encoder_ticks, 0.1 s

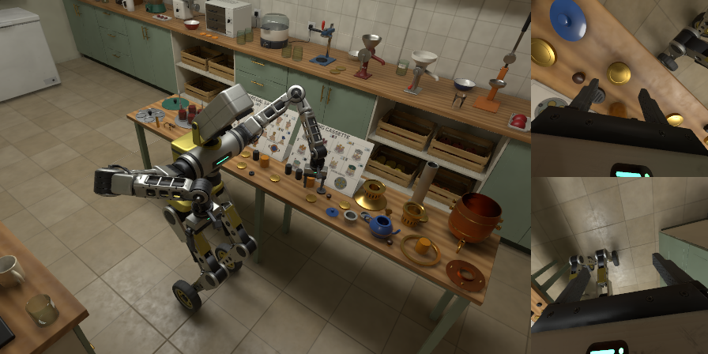R joints -6 122 24 116 125 -89 34, 335 -322 300, 0 0 -100, 0 -100 0, 110. L joints -31 132 -2 113 -63 44 -41, 368 379 90, 0 0 -100, -90 -44 0, 71. Torso joints 326. Base. Camera 936 -832 1195, -45 63 -63, 79 61 5
1975,3439,2317,3363,3475,1035,2433,110,1692,3554,2026,3334,1337,2545,1582,71,326,0,0,2048

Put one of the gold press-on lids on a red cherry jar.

1974,3440,2317,3362,3475,1036,2433,110,1663,3553,2032,3326,1327,2528,1587,71,326,0,0,2048
